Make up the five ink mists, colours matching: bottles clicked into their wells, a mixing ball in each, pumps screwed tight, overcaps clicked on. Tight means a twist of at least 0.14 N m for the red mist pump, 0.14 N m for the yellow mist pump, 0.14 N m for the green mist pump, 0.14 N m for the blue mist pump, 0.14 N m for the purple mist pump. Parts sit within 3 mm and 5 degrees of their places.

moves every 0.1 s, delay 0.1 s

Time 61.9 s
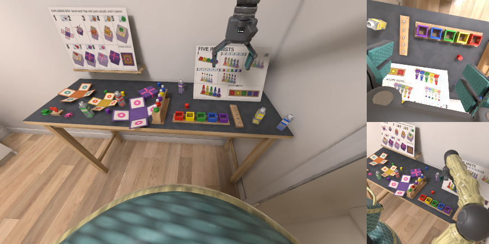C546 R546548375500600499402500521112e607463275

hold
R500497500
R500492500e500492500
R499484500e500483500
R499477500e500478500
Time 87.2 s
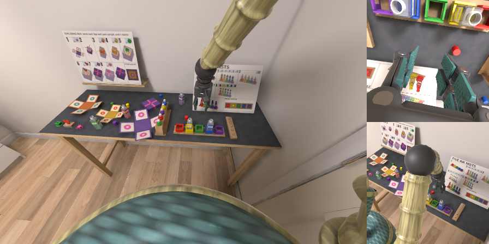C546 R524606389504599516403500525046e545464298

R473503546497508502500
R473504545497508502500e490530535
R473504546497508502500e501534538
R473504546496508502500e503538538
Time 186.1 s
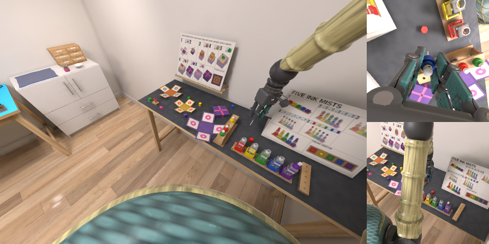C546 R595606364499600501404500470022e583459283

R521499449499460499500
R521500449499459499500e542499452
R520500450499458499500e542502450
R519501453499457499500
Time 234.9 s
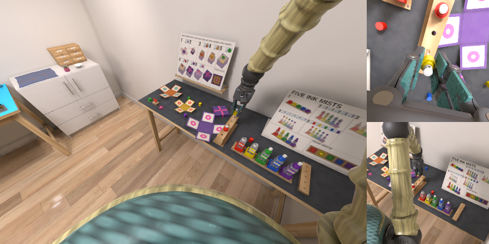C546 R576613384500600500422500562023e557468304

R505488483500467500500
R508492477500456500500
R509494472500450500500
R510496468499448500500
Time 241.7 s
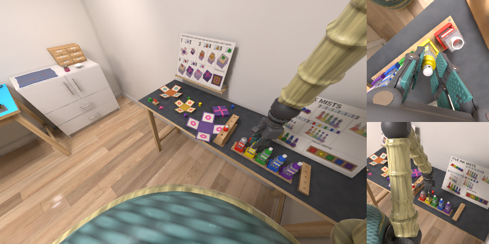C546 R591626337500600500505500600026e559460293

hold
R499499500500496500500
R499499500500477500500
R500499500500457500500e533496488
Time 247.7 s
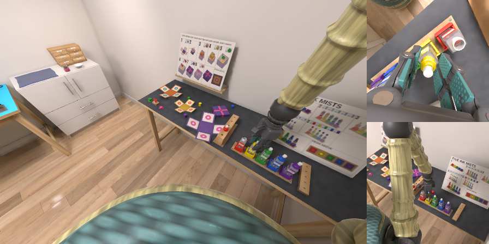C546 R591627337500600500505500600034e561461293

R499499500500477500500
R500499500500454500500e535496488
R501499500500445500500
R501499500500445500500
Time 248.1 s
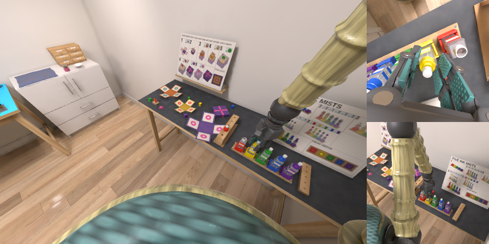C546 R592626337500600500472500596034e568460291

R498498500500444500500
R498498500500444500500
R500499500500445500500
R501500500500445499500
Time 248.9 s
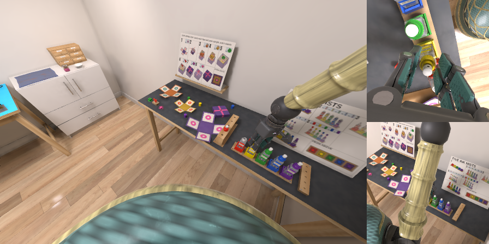C546 R592626337500600500407500463034e599462280

R500500500500445499500e547517486
R499500500500445499500
R500500499500445500500
R500500500500445500500
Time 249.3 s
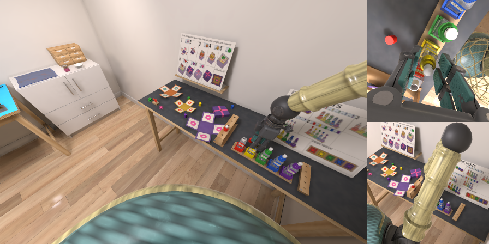C546 R591626337500600500464500407034e618469275

R500500500500445500500
R499500500500445500500
R499500500500444500500
R500500500500446499500e533527490
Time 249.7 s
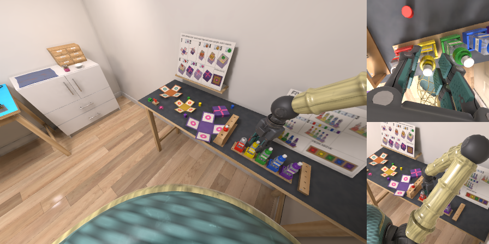C546 R591626337500600500544500410034e637480269

R500500500500457499500
R499500500500469500500
R499500500500483500500
hold
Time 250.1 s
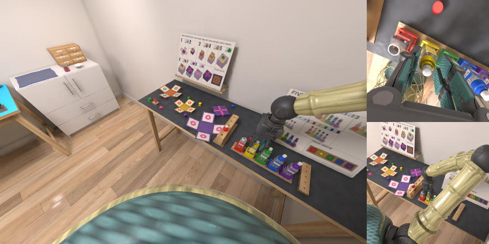C546 R591626337500600500590500456034e647489266

hold
R499500500500501500466
hold
hold
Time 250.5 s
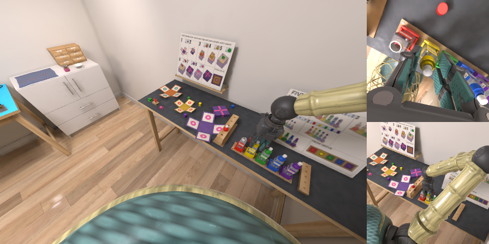C546 R591626337500600500592500460033e647489266

hold
R500499500500504500500
R500500500500523500500
R500501500500543500500e480482507
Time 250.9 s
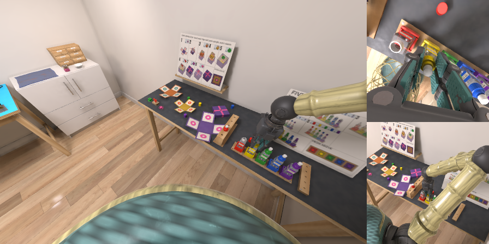C546 R591626337500600500591500458022e647489266

R499502500500553500500
R499502500500556500500
R500503500500556501500
R500503500500556501500
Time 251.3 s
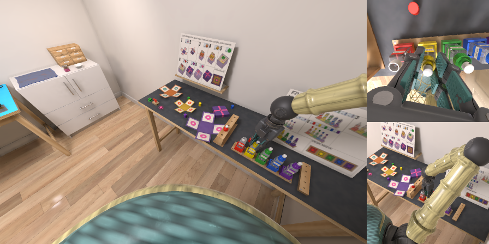C546 R591626337500600500541500409022e636479270

R500503500500556500500e457476515
R499503500500556500500
R499502500500556500500
R500502500500556500500
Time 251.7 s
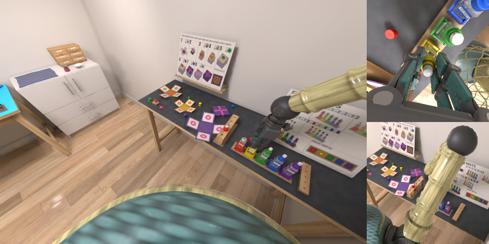C546 R591626337500600500460500408022e618469275

R500502500500556500500
R499502500500556500500
R499502500500555500500
R499502500500555500500
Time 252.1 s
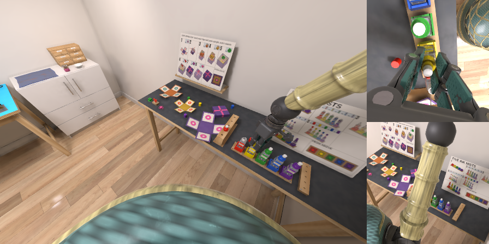C546 R591626337500600500405500468022e599462281

R500502500500556501500
R500502500500556501500e469498513
R499502500500556501500
R499502500500556500500
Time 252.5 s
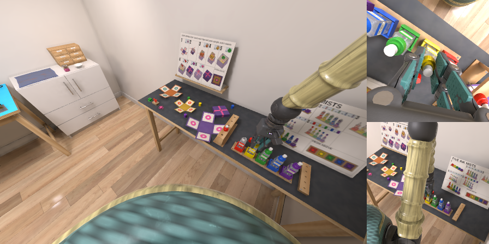C546 R592626337500600500412500548022e583460286

R499502500500556500500
R499502500500554500500
R499502500500545501500
R499502500501534500500e484503507
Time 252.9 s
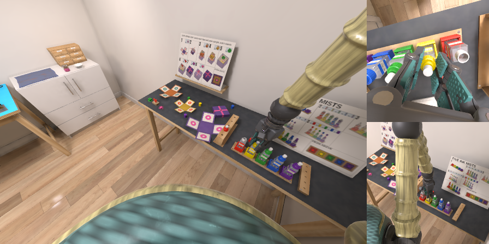C546 R592627337500600500473500596023e568460291

R500502500500521500500
R500502500500511500500
R500501500500506501500
hold
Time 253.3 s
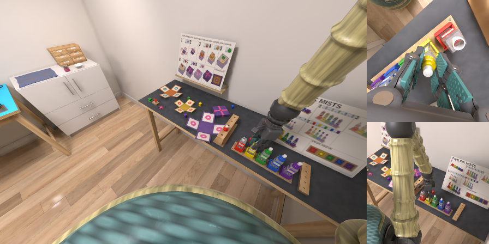C546 R592627337500600500507500600023e563461293

hold
R499501500500502500513
hold
hold
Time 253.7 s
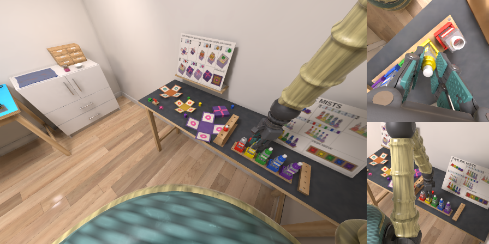C546 R591627337500600500508500600023e563461293

hold
hold
hold
R500494500
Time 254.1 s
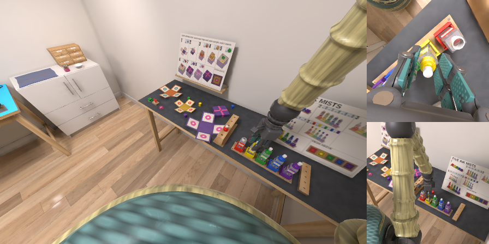C546 R591627337500600500509500600036e563461293

R500486500
R500475500
R498470501500498500500
R491475508500490500500
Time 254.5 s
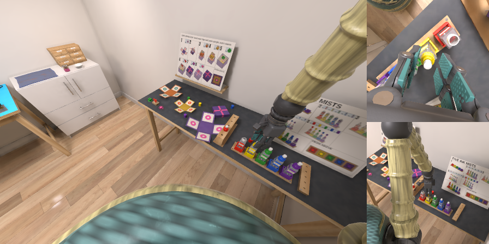C546 R591620337500600500509500600036e560458288

R482485518500480500505
R472495530500472500500
R464502536500468500510
R460506539500467500500
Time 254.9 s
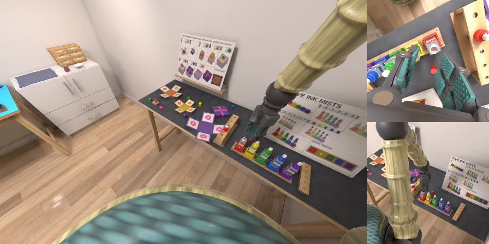C546 R582614346500600500477500597044e557456284

R461508539500467500500
R465509536500469500500
R470509530501471500500
R479507521501478501500
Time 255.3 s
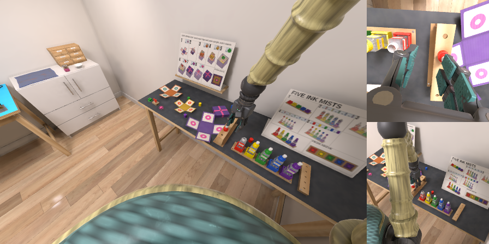C546 R567618362500600499435501576046e556460293

R487504513501486501500
R494501506501493500500
hold
R499500500
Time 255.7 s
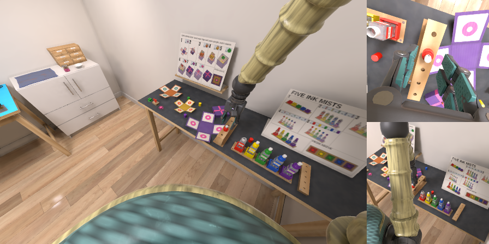C546 R562619367500600500422500563046e557463297

hold
hold
hold
R500500499
hold
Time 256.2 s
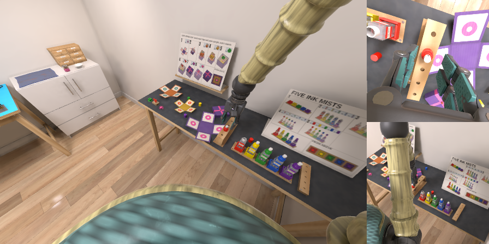C546 R562619367500600500422500563046e557463297

hold
hold
R500506500500500500489
R500513500
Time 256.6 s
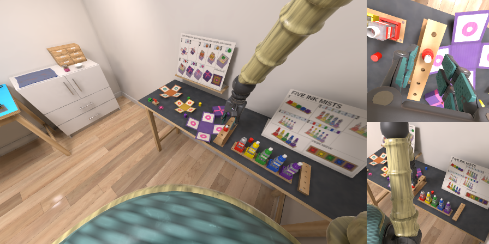C546 R562620367500600500422500563046e557463297

R501521500
R501524501
R500520500
R499512500500500500500
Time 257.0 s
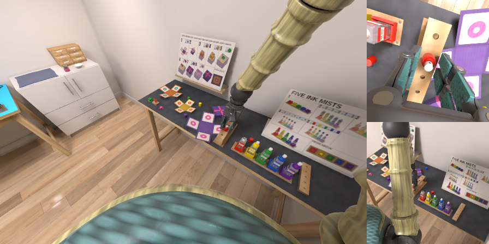C546 R562629367500600500422500563035e558467303

R499505499
hold
R500500500
R500500500500500500465
hold
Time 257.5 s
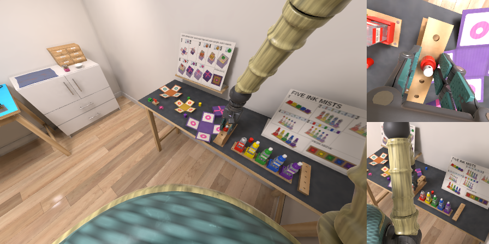C546 R562631367500600500422500563035e558469306

hold
hold
hold
hold
R500493500
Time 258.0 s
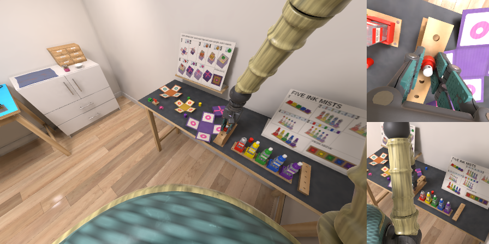C546 R562631367500600500422500563023e558469306

R500485500
R500473500
R500464499
R499461499
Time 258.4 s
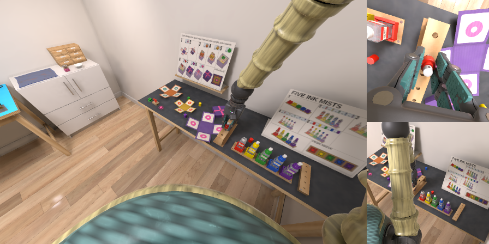C546 R562623367500600500422500563023e558466301

R500464499500498500500
R503473498499485500500
R506482494499470500500e534492482
R509490491500457500500
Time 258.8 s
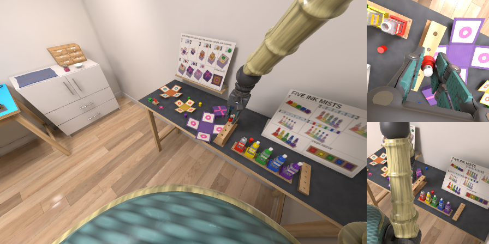C546 R563609366500600500414500550023e560459290

R510494489500449500500
R510495487500446500500
R511496486500446499500
R513498485500446499500
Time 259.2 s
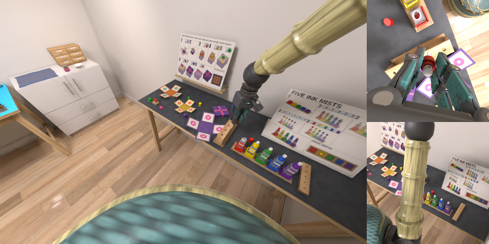C546 R567606361500600500403500477023e581458283

R513499485499446500500
R513499485499446500500e562518484
R514500485500446499500e560521483
R513500484500446499500
